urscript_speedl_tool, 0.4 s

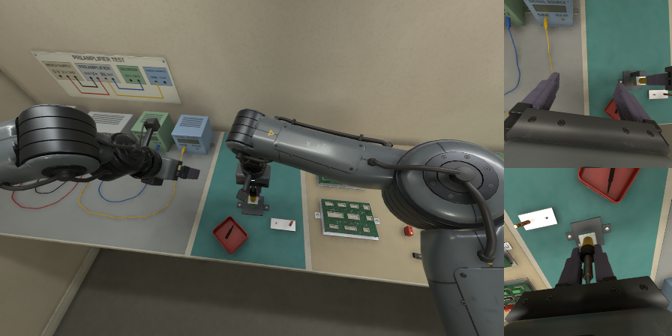R 4 537 291, 0 100 0, -99 0 13, 24. L -209 431 303, 15 86 48, 95 0 -30, 94. Camera 664, 0 81 58, 100 0 0

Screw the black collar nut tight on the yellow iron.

speedl(in_tool([0.000, 0.000, 0.000, 0.00, 0.00, 0.01]), a=5) # right
rq_move(150) # right
speedl(in_tool([0.000, 0.000, 0.000, 0.00, 0.00, 0.00]), a=5) # left
rq_move(1) # left
